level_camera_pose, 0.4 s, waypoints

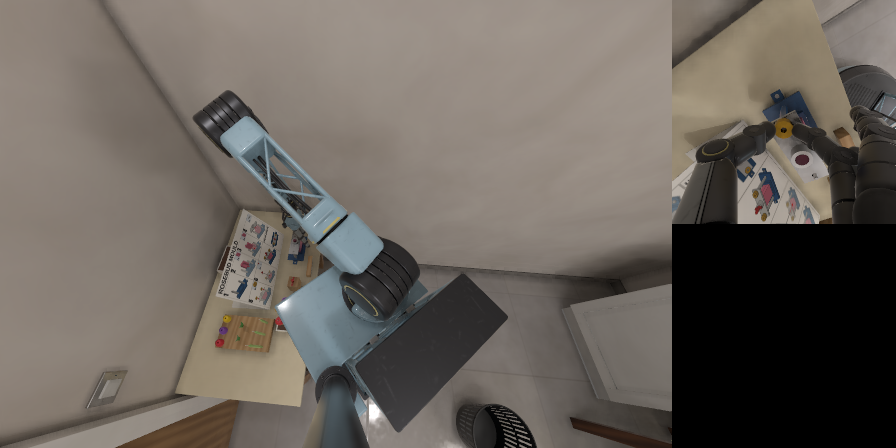R -214 1071 582, 0 100 1, 80 0 -60, 21, tips 0 -23 175, 30 95 177, 0 21 178, -30 105 172. Base. Camera 1181, 0 86 50, 100 0 0
R447768396500600501580500440021t500500500i500500500m500500500r500500500 B500500500

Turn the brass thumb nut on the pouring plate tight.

R446767395502600503579500439024t500498500m500501500r500497502
